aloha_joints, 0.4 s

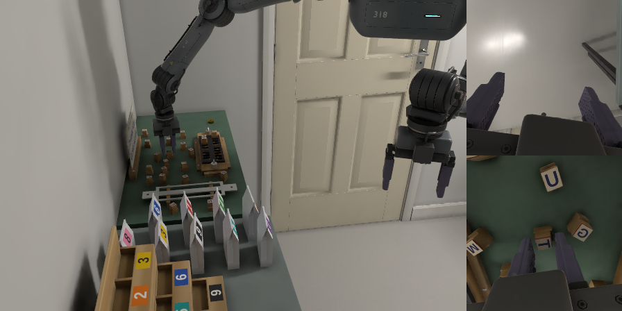R joints -11 78 -51 52 -29 22 38, 119 -761 37, 0 0 -100, 53 -85 0, 28. L joints 34 -14 -17 78 -4 -115 25, 565 29 291, 0 0 -100, 0 -100 0, 94. Torso joints 669. Base. Camera 1365 -96 773, -83 -27 -48, -30 95 -2
[0.596, -0.241, -0.294, 1.363, -0.063, -2.000, 0.434, 1.00, -0.199, 1.360, -0.882, 0.910, -0.514, 0.379, 0.655, 0.30, 0.669, 0.000, 0.000, 0.000]

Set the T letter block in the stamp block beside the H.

[0.596, -0.241, -0.294, 1.363, -0.063, -2.000, 0.434, 1.00, -0.199, 1.359, -0.883, 0.907, -0.514, 0.381, 0.653, 0.09, 0.669, 0.000, 0.000, 0.000]
